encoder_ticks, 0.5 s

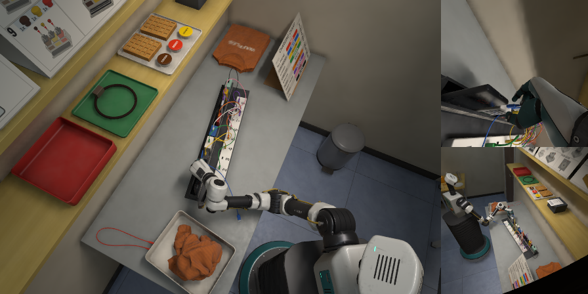R joints 19 29 100 -24 -87 21, 462 -532 143, -16 -57 -81, 79 -56 24, 14, tips 15 26 124, 15 67 125, 7 44 74, -10 40 69, -22 39 59. Torso joints 336. Base. Camera 440 -23 1352, -6 -45 -89, -100 9 2
2263,2378,3180,1771,1053,2284,14,15,26,124,15,67,125,7,44,74,-10,40,69,-22,39,59,336,0,0,2048

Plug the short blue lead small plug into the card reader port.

2318,2341,3214,1748,998,2223,14,15,26,124,16,67,125,6,44,74,-11,40,67,-21,40,59,336,0,0,2048
